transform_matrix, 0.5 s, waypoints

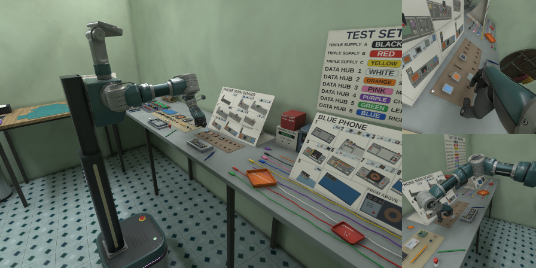R 558 -84 47, 2 -3 -100, -6 -100 2, 18, tips 17 22 106, 17 67 107, 6 44 74, -10 40 66, -22 39 60. Base. Camera -192 -1189 565, 51 76 -39, 82 -58 -5
matrix: 0.998 -0.065 0.023 0.558 -0.064 -0.998 -0.026 -0.084 0.024 0.025 -0.999 0.047; gripper: 0.018; thumb: 0.017 0.022 0.106; index: 0.017 0.067 0.107; middle: 0.006 0.044 0.074; ring: -0.010 0.040 0.066; little: -0.022 0.039 0.060
base: 0.000 0.000 0.000

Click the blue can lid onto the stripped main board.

matrix: 0.998 -0.065 0.024 0.561 -0.064 -0.998 -0.026 -0.084 0.026 0.024 -0.999 0.045; gripper: 0.014; thumb: 0.018 0.027 0.106; ring: -0.010 0.040 0.067; little: -0.022 0.040 0.060
